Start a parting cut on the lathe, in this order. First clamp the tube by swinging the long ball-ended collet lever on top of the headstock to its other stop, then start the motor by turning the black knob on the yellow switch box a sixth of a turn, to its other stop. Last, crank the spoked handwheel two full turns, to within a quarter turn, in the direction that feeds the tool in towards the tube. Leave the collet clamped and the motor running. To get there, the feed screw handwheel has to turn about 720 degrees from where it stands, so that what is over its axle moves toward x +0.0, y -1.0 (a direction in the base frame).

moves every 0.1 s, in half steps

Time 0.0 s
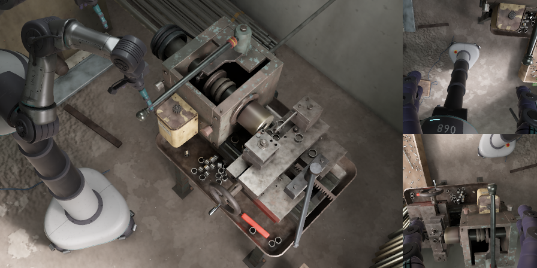C564 R468743396500600500430500571083t500450596i508549597m492549597e417711415 L433742459500600500570500429083t500550596i508451597m492451597e382721460

hold
R501500506500498500500t500504500i500496500m500496500 L498500502
R506504517502496502500t500507500i500493500m500493500 L493500505
R512508532503492504500t500510500i500490500m500490500 L486500512
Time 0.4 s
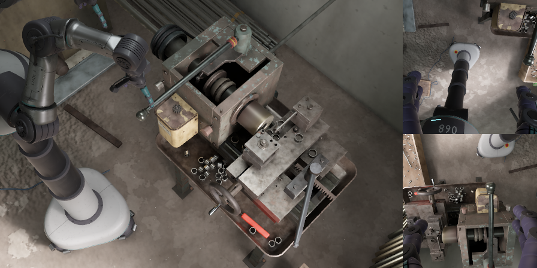C564 R469744398499600501428499570077t500456596i508543597m492543597e417711416 L432742460500600500570500429083t500550596i508451597m492451597e381720461

R518510549507488509500t500510500i500490500m500490500 L479498520e476486533
R524514568509484511500t500509500i500490500m500490500 L475498525
R530518580510482513500t500507500i500489500m500489500 L470500530
R533520585510480513500t500506500i500489500m500489500 L467500534
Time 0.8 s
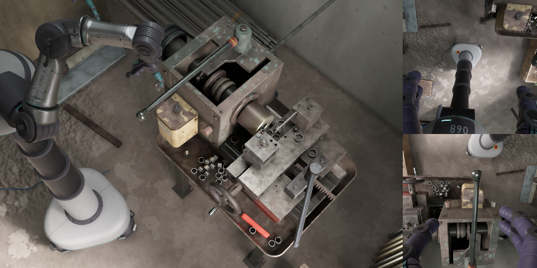C564 R474747414490599506421488560054t500466597i508531597m492531597e423715417 L426742466500600500570500429083t500550596i508451597m492451597e375717468

R533520587510478513500t500505500i500496500m500496500 L467500534
R530520580510480513500t500506500i500496500m500496500 L470498530
R525518572511484511500t500503500i500499500m500499500 L473498525
R519512555507488509500t500505500i500491499m500491499 L479500520
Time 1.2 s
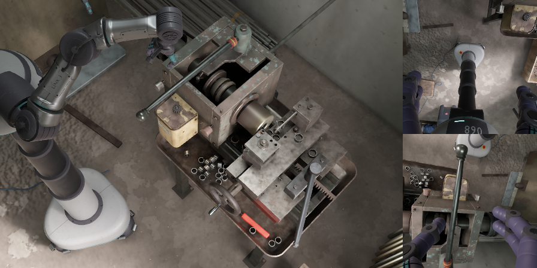C564 R480751430479597511415477548044t500471597i508526597m492526597e434722417 L420742472500600500570500429083t500550596i508451597m492451597e367715474

R514508536505490505500t500498500i500498500m500498500 L484500514
R508504519504494502500t500500499
Rt500503499i500500499m500500499 L496498501
Rt500504500i500501500m500501500
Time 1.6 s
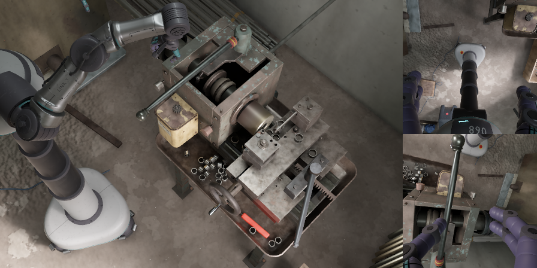C564 R481752434477597512414474544038t500473596i508523597m492523597e439725415 L419742473500600500570500429083t500550596i508451597m492451597e365714476

hold
Rt500501500 L500500500
R500502500 L500504500
R500510500e500510500 L500512500e500510498
R498522500e500524498 L500522500e501522496
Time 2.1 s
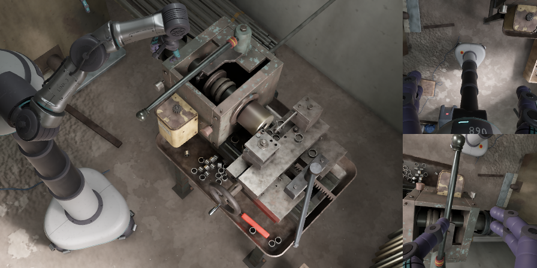C564 R482753434477597512414474544038t500475596i508524597m492524597e439726415 L419743473500600500570500429083t500550596i508451597m492451597e365715476

R498534500e500536498 L500532500e501536496
R500544498e500542500 L498542500e500542500
R500552498e498544504 L498552498e498544504
R498552500e495544505 L500554500e497544506
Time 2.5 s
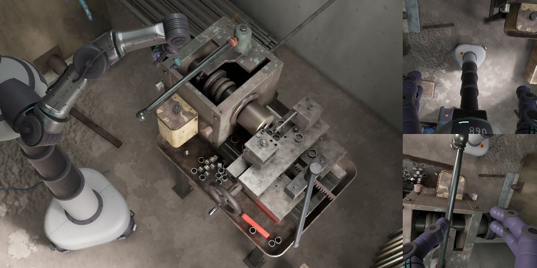C564 R482762434477597512414474544038t500475596i508524597m492524597e439735416 L419752473500600500570500429083t500550596i508451597m492451597e365723476

R498546500e498544504 L500548500e500544502
R500542500e500544500 L500542500e500542500
R500542500e500542500 L498540498e500542500
R500542498e500542500 L498542498e500542500
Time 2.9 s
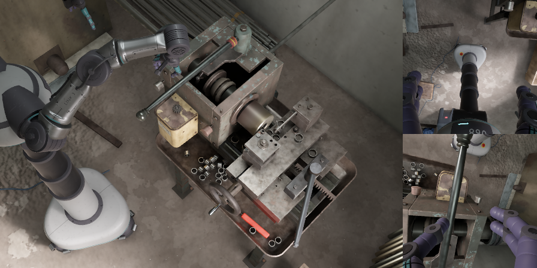C564 R482772434477597512414474544038t500475596i508524597m492524597e439744416 L419762473500600500570500429083t500550596i508451597m492451597e365733476

R498542500e500542500 L500542500e500542500
R498540500e500542498 L500540500e500542500
R500540500e500542498 L500540500e500542500
R500540498e502542500 L500540500e500542500
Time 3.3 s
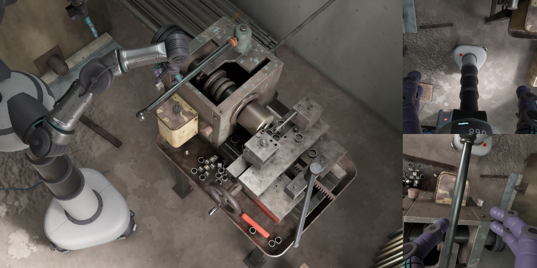C564 R481781434477597512414474544038t500475596i508524597m492524597e439753416 L419772473500600500570500429083t500550596i508451597m492451597e365742476

R500540500e500542500 L498540500e500542500
R498542500e500542500 L498542500e500542500
R498544500e500544500 L500544500e500542500
R500542500e500544500 L500542500e500542500
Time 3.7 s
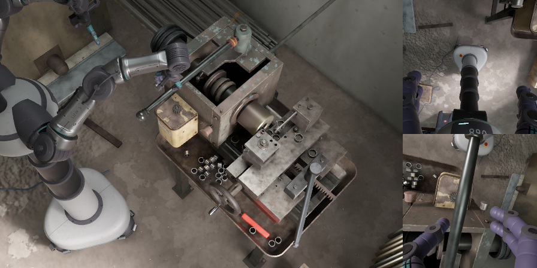C564 R481790434477597512414474544038t500475596i508524597m492524597e439762416 L419781473500600500570500429083t500550596i508451597m492451597e365751476

R500540500e502542500 L500540500e500542500
R500536500e502542498 L498536500e500542500
R498530500e505542495 L498530498e502540496
R498518498e505530495 L500518500e503528494
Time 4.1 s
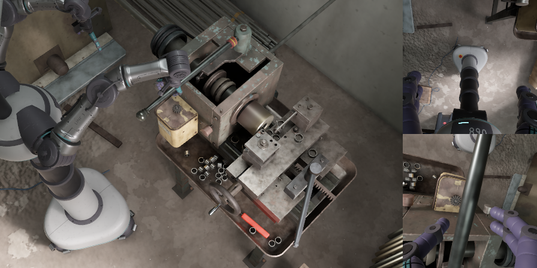C564 R481798434477597512414474544038t500475596i508524597m492524597e439771416 L419789473500600500570500429083t500550596i508451597m492451597e365760476

R500506498 L500506500
hold
hold
L500502500
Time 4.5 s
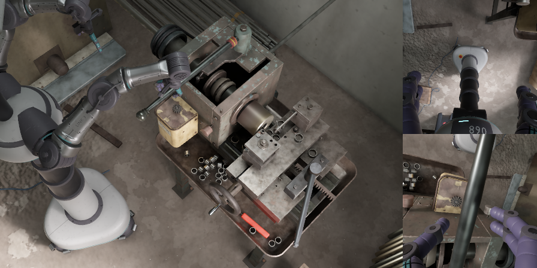C564 R482799434477597512414474544038t500475596i508524597m492524597e439773415 L419789473500600500570500429083t500550596i508451597m492451597e365761475

hold
R498504500t500502500i500498500m500498500
R496512501t500505500i500495500m500495500
R494522503i500495500m500495500
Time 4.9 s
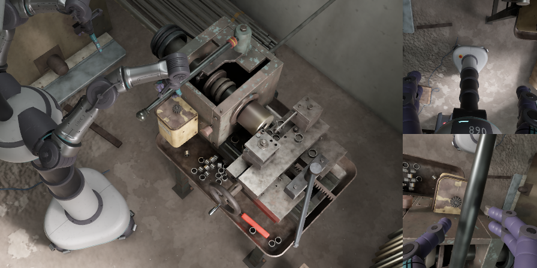C564 R481801434477597512414474544032t500478596i508521597m492521597e439773416 L419790473500600500570500429083t500550596i508451597m492451597e365761476

R494528503t500505500i500495500m500495500
R494528503t500505500i500494500m500494500
R494522501t500505500i500494500m500494500
R496514501t500505500i500494500m500494500
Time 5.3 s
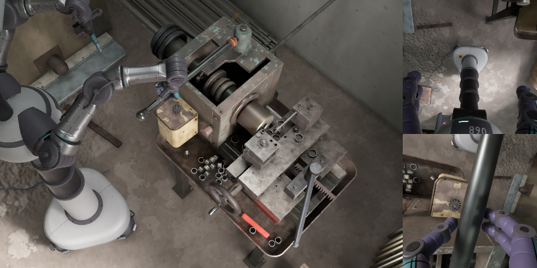C564 R480806435477597512414474544020t500484596i508516597m492515597e436773419 L419790473500600500570500429083t500550596i508451597m492451597e365761476

R498508502t500505500i500499500m500494500
Rt500505500m500494500
R498500502500502502500t500505500m500494500
R496500503t500501500m500494500
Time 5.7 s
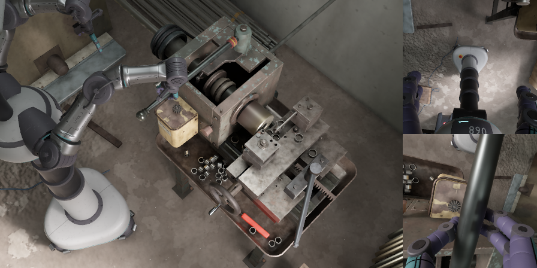C564 R480807435477596512415474545013t500488597i508515597m492508597e435773420 L419790473500600500570500429083t500550596i508451597m492451597e365761476

R491500507500502500500t500500499m500494500
R484498514500504498500t500500499m500494499e483490504
R475498525500506500500t500510497i500494498m500496497e477484505
R467498538500508500500t500518493i500489496m500493495e471484508
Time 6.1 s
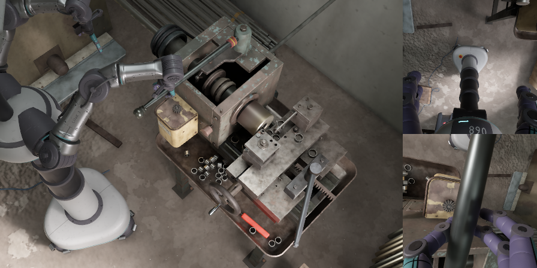C564 R476807438477596513416474548010t500486597i508512596m492502596e432771421 L419789473500600500570500429083t500550596i508451597m492451597e365761476

R460498547500512500500t500522491i500486495m500491495e466484510
R457496555500512500500t500518491i500491496m500491495e467486508
R458494557500512500500t500516492m500491495e471486504
R461494555500512498500e477488503
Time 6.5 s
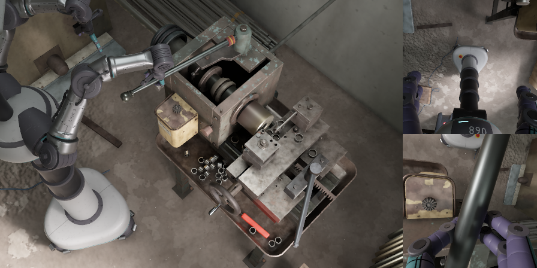C564 R468808449478596515421474556004t500490595i508509595m492501595e426769423 L419790473500600500570500429083t500550596i508451597m492451597e365761476

R465494552500512498500t500515493i500492497e481494504
R470494549500510498500e489498505
R477494537500508500500e496500503
R485492524500506500500i500490495e498500502
